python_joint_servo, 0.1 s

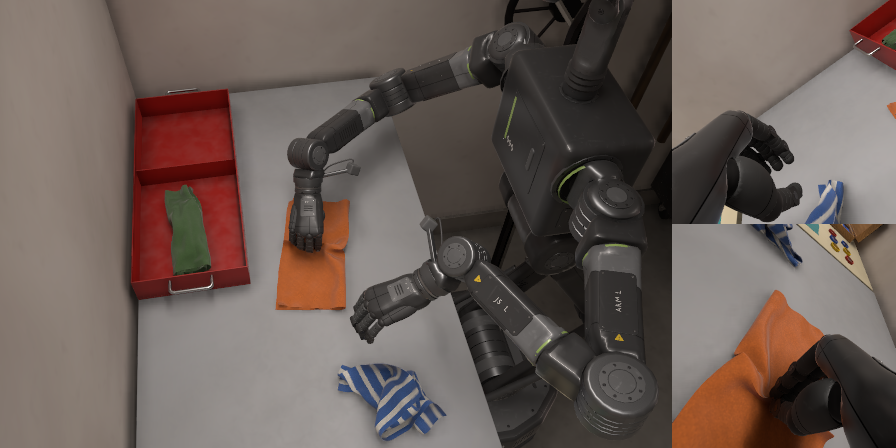R joints 47 28 -54 84 76 -66 -42, 474 -62 16, 0 3 -100, 18 98 3, 0, tips 15 38 124, 21 50 125, 4 47 125, -12 47 122, -28 49 109. L joints 92 72 -98 140 36 -74 82, 408 254 193, 21 1 -98, -97 -9 -21, 21, tips 15 -28 124, 21 -64 125, 4 -65 125, -12 -65 122, -28 -67 109. Torso joints 358. Base. Camera 572 825 1234, -10 -61 -79, -99 16 0
right.servo_j([0.812, 0.493, -0.946, 1.471, 1.334, -1.144, -0.739])
right.gripper.move(0.000)
right.move_thumb(0.015, 0.038, 0.124)
right.move_index(0.021, 0.050, 0.125)
right.move_middle(0.004, 0.047, 0.125)
right.move_ring(-0.012, 0.047, 0.122)
right.move_little(-0.028, 0.049, 0.109)
left.servo_j([1.599, 1.255, -1.710, 2.440, 0.634, -1.291, 1.439])
left.gripper.move(0.021)
left.move_thumb(0.015, -0.028, 0.124)
left.move_index(0.021, -0.064, 0.125)
left.move_middle(0.004, -0.065, 0.125)
left.move_ring(-0.012, -0.065, 0.122)
left.move_little(-0.028, -0.067, 0.109)
torso.move(0.358)
base.move(0.000, 0.000, 0.000)

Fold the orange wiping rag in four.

right.servo_j([0.811, 0.489, -0.947, 1.463, 1.335, -1.142, -0.743])
right.move_thumb(0.021, 0.077, 0.102)
right.move_index(0.018, 0.027, 0.113)
right.move_middle(0.005, 0.035, 0.119)
right.move_ring(-0.012, 0.048, 0.122)
right.move_little(-0.028, 0.050, 0.109)
left.move_little(-0.028, -0.068, 0.110)
